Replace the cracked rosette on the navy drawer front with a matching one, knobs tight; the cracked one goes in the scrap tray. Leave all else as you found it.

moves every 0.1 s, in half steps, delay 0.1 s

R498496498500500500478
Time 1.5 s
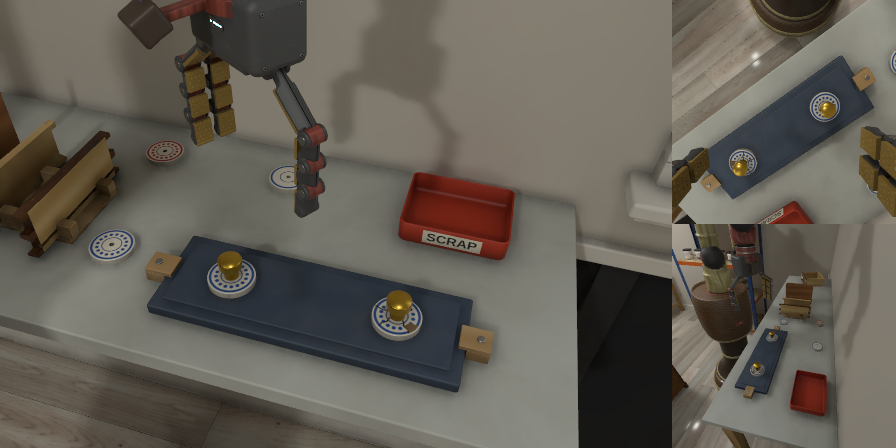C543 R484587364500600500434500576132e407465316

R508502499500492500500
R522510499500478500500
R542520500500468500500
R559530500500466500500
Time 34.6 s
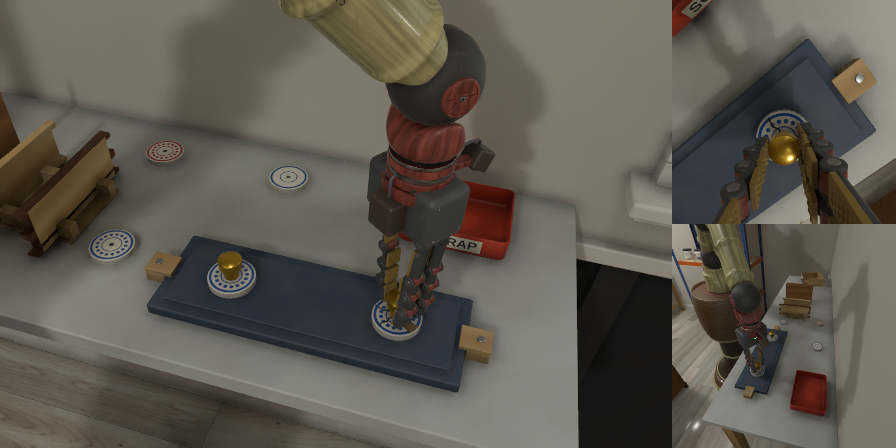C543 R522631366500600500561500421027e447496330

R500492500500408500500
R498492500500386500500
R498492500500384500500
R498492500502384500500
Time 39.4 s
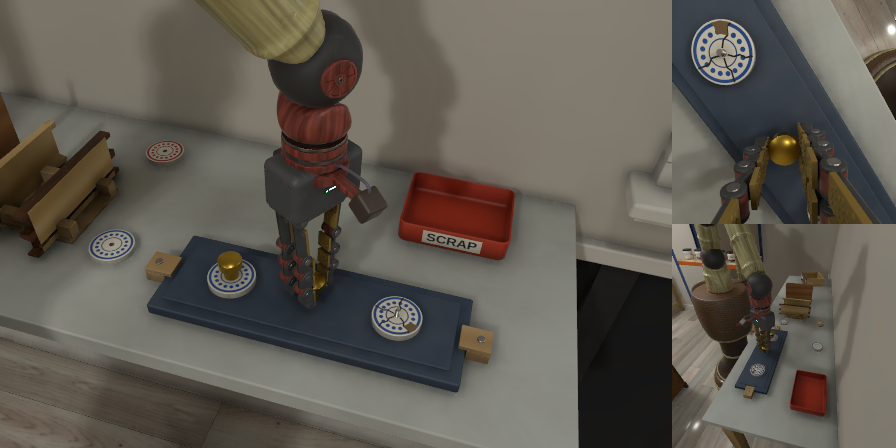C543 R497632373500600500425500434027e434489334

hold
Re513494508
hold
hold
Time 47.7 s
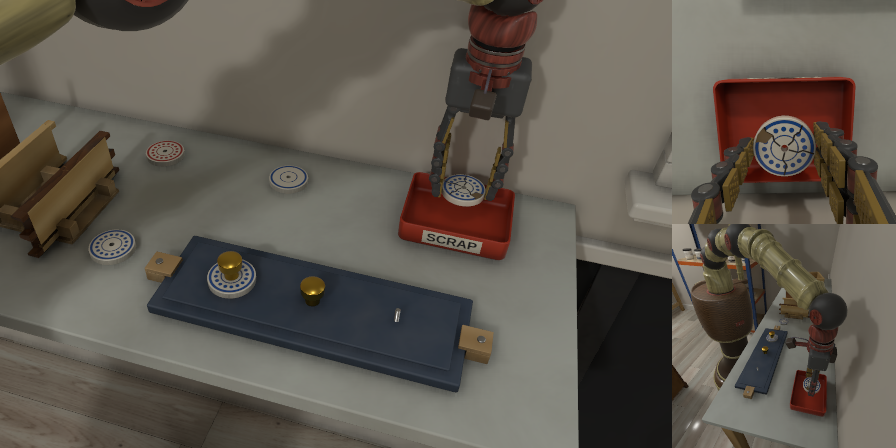C543 R548627415500600500403500525058e463535356

R495534493500502500500
R495552493
R497550495500502500500
R495542495500504500500
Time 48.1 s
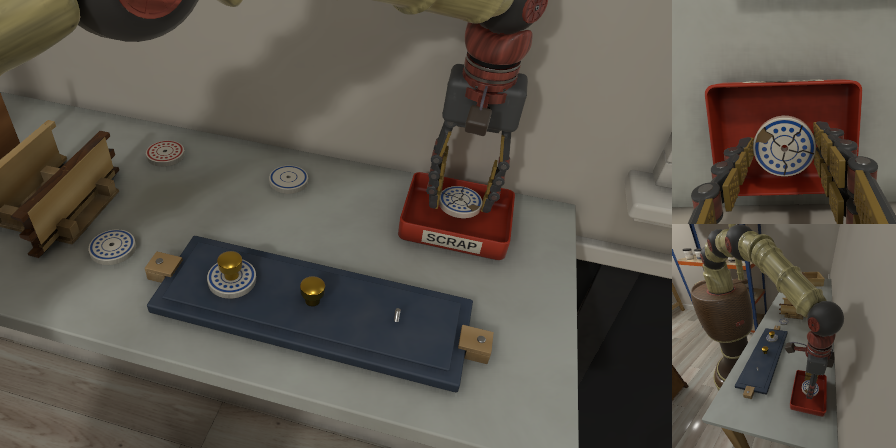C543 R548634414500600500403500526058e463538357

R496526497500504498514
R496510497
R496502497
hold
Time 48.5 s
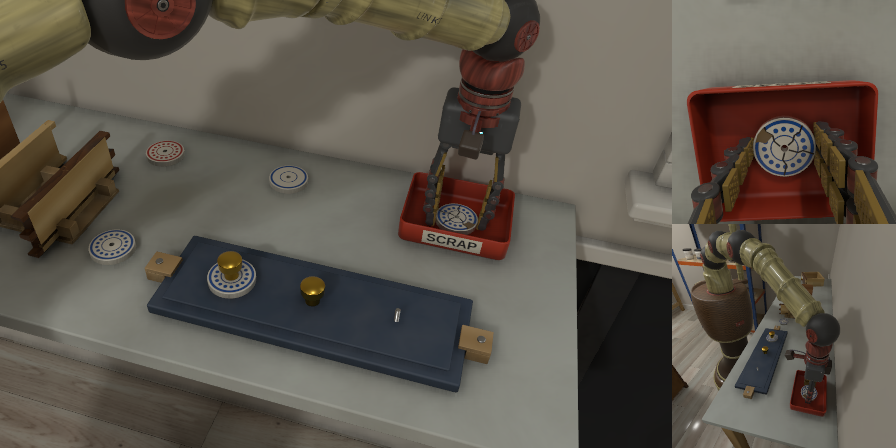C543 R548640414500600500404500528058e464540357

hold
hold
hold
hold
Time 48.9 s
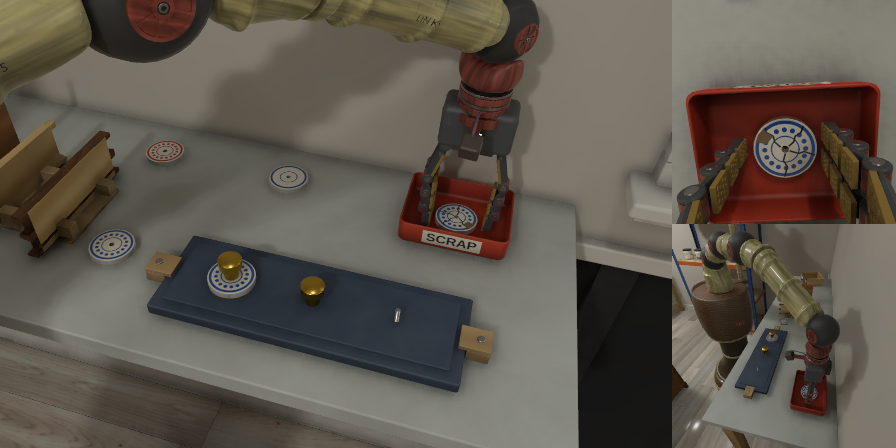C543 R548641414500600500404500528072e464541357

hold
R496476497500492500500
R496454497500482500500
R498440498500478500500
R494442497500480500506
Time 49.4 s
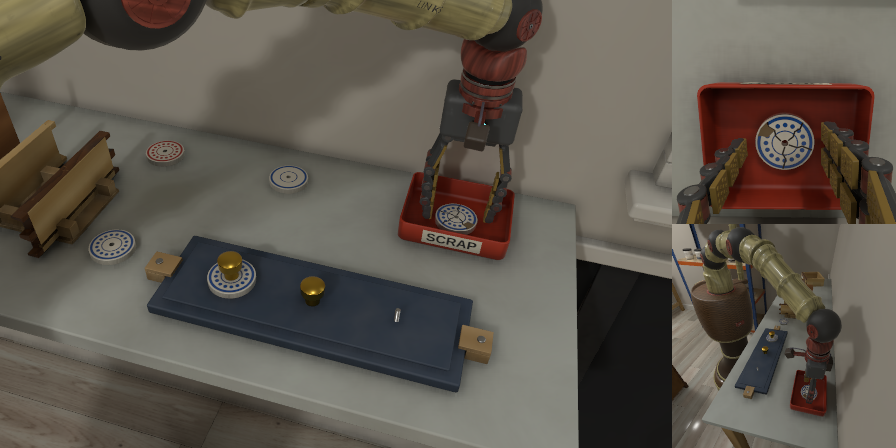C543 R548636414500600500402500520072e464539357

R478456495500480500500
R458468494500478500500
R429482488500478500500
R407486485500480500500
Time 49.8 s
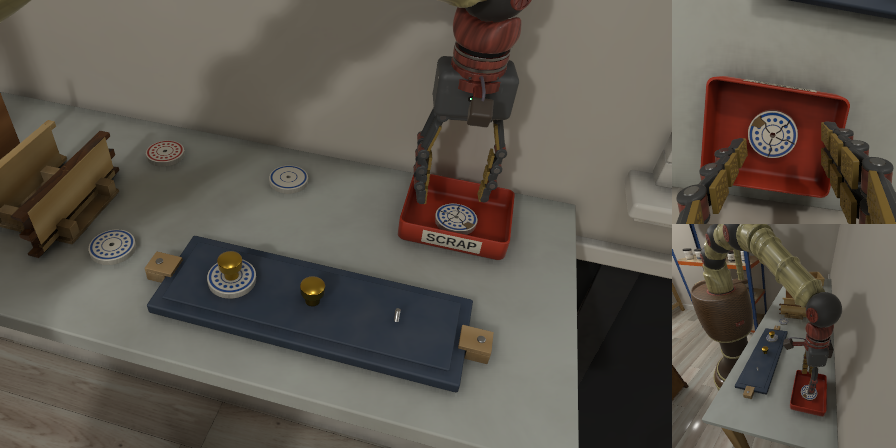C543 R543628414500600500400501505074e460529356

R391490485500480500500
R387492484500480502500
R385496484500480502500
R387498484500478502500
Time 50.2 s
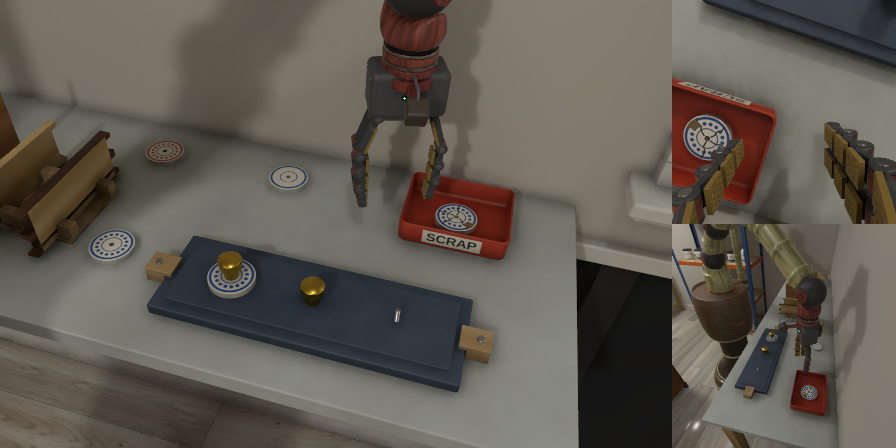C543 R521627410501600500400501491078e448510353

R387498482500478502500
R387496482498480502500
R387496482498480502500
R387496482500478502500
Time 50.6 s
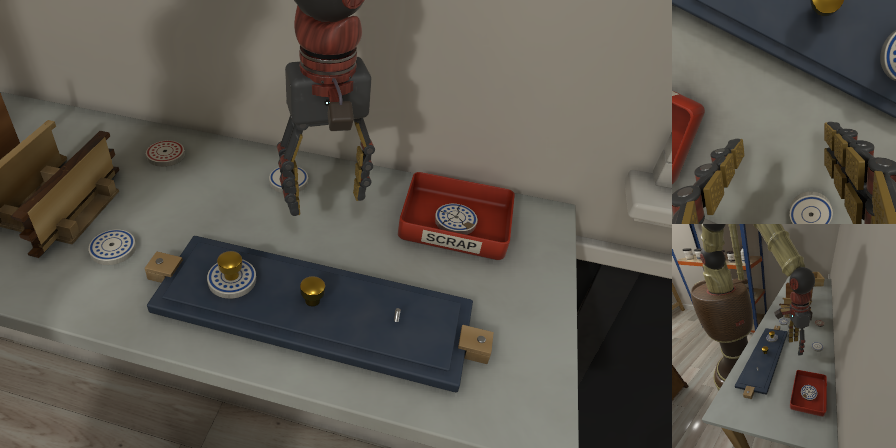C543 R498627407501600500403501476078e436497351

R387496482499478504500
R389496482500480502500
R389496482500480502500
R389496482500480502500
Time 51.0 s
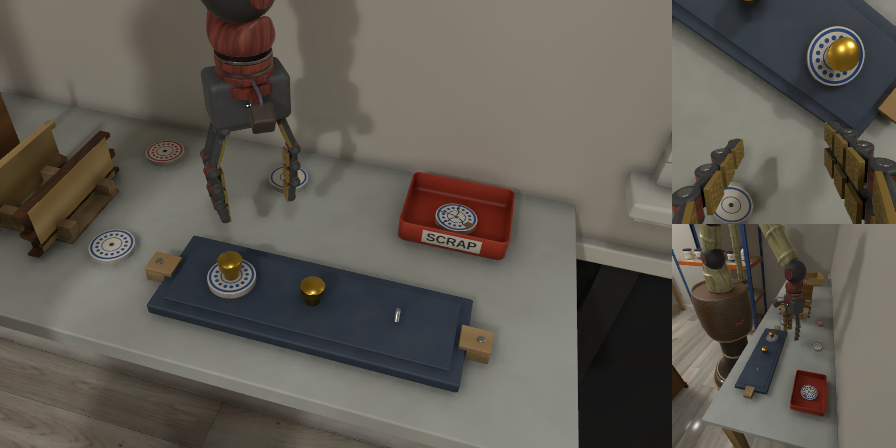C543 R475628404501600500408501462078e423488348

R389496482500480502500
R389498482500478502500
R389496482500478502500
R391496483500480502500
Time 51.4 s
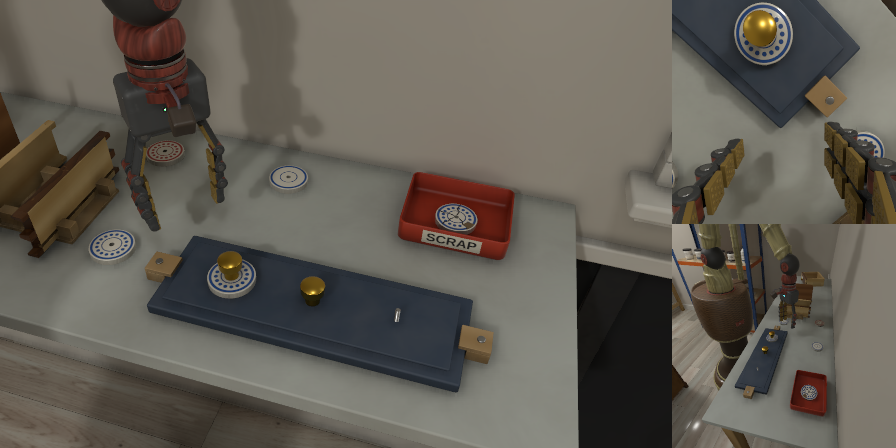C543 R452628401501600500414501448078e411481345

R403500484500480502500
R417504486499480504500
R439510489499478504500
R457514492500480502500
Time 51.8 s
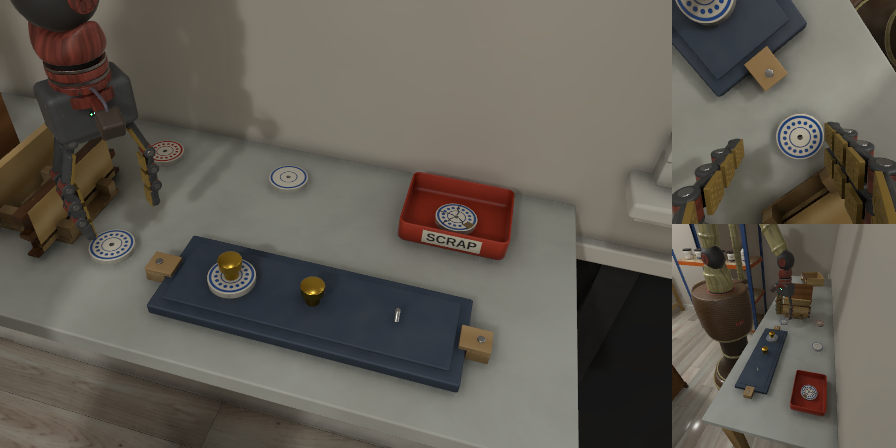C543 R433628398501600500423501437078e401478342

R477510495500488502500
hold
hold
hold
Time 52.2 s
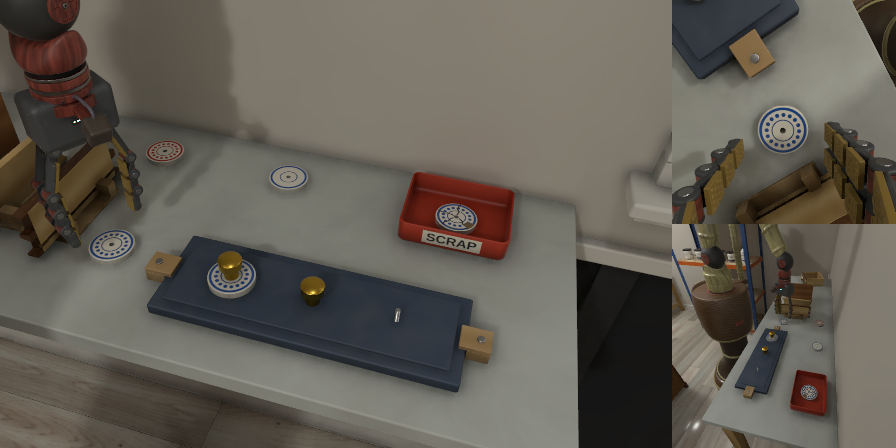C543 R428631398500600499428500431078e399478343

hold
R500496498
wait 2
R503510496
R503526494
R501538494
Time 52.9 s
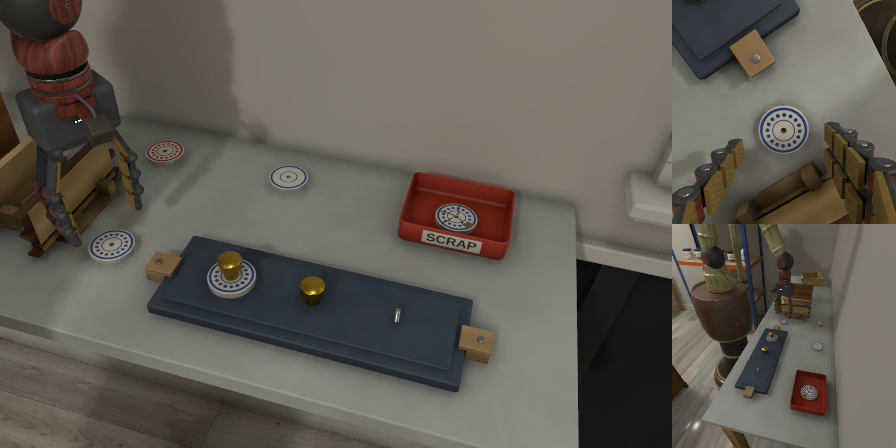C543 R429631398500600500428500431078e399478343

R501540496
R500534498
R499526496
hold
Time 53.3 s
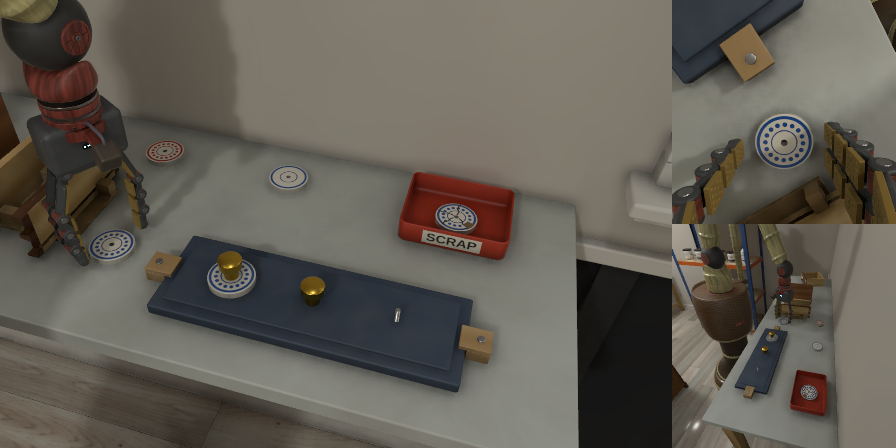C543 R429640398500600499428499431078e402483348

R500500498
hold
R500496498502500500475
hold
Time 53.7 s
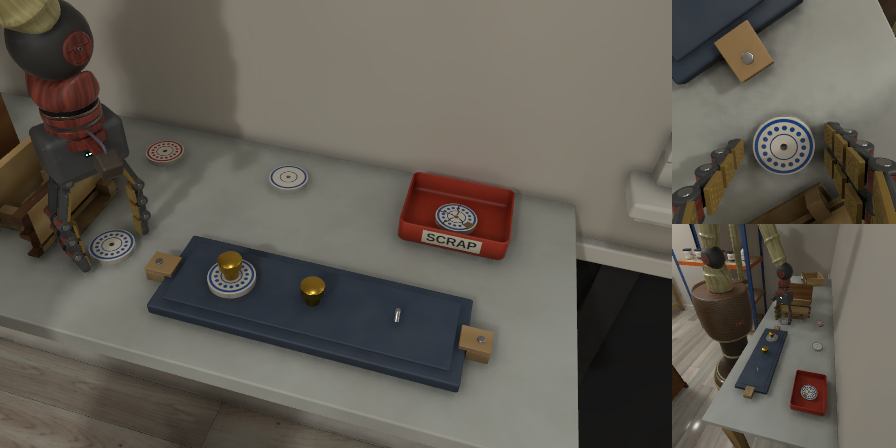C543 R429641398500600500428500431078e403484349

R501498496
hold
R500498498
hold
